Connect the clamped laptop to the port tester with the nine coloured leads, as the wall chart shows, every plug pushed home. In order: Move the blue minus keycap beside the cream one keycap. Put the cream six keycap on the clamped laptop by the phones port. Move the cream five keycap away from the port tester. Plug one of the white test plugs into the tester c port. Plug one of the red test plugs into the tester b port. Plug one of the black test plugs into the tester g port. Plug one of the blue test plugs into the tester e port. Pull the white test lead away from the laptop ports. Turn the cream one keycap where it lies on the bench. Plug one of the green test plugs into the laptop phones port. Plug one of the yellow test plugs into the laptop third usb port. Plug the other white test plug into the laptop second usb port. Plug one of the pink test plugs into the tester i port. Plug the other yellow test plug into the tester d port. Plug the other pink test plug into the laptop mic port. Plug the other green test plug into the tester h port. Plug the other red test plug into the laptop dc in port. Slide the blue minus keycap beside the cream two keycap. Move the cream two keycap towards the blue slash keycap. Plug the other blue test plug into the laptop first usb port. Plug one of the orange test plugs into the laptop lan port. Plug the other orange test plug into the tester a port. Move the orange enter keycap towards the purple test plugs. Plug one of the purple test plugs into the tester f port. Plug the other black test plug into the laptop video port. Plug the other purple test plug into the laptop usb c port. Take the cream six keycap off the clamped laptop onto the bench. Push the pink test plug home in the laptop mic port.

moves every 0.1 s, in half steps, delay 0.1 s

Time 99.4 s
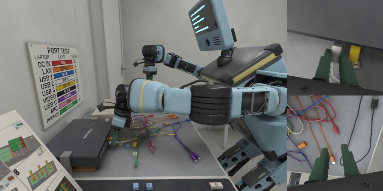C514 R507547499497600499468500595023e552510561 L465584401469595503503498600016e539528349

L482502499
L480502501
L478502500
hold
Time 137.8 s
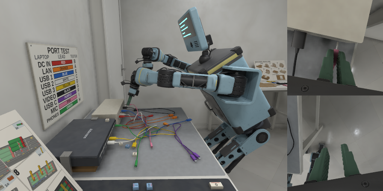C514 R506547580497600499468500595023e559513633 L469585531465593502502498600008e529529465

L488498501
L488500499
L486500499
L484500499
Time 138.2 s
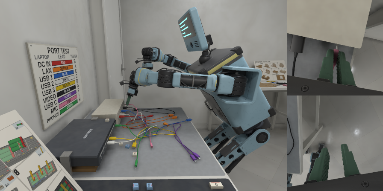C514 R506547580497600499468500595023e559513633 L467585531465594502502498600008e530530467

L484500499
L482500499
L478500498
hold
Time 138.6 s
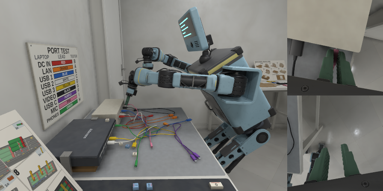C514 R506547580497600499468500595023e559513633 L466584531466594502502499600008e530531469

L486500499
hold
hold
L492500499
L498500498502500504510
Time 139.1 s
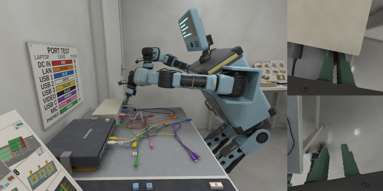C514 R506547580497600499468500595023e559513633 L465585531466594502502499600008e530531469

L500500498502500504507
hold
hold
L500498500
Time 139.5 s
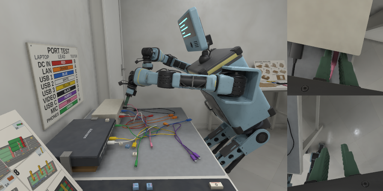C514 R506547580497600499468500595023e559513633 L465585531464593503502498600015e530530468

L498484500
L502470498
L515468479500496500500e496470470
L525476454500490500500e492468441
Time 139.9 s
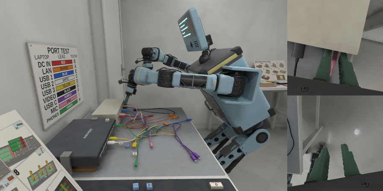C514 R506547580497600499468500595023e559513633 L465580531464593502501498600015e530527465

L523488423500478500500e491474423
L521498403500466498512
L520504391498462498500
L516500391500462498500
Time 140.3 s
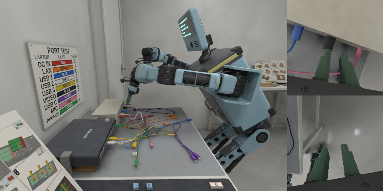C514 R506548580497600499468500595023e559513633 L471578513464593495482498598027e529522446

L518502391500462498500e510488418
L518502389498460498500e513490423
L518502391498460498500e517492425
L518504391500462498500e519496427
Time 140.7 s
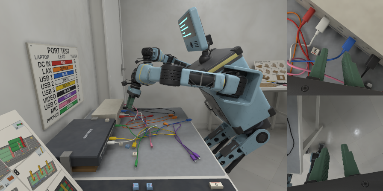C514 R506548580497600499468500595023e559513633 L474578488468593485454499589027e531521429

L517502393500462498500e523498427
L519502393500462498500e525500432
L517502393500462498500e529498434
L517504393498462498500e533502434
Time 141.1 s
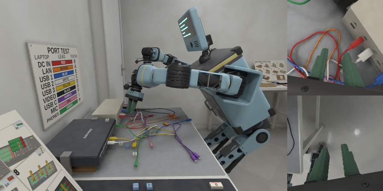C514 R506547580497600499468500595023e559513633 L478579465474594477431499572027e537520413

L519502393498462498500e532504440
L519502393500462500500e536502440
L519500393500462500500
L519500395500462498500
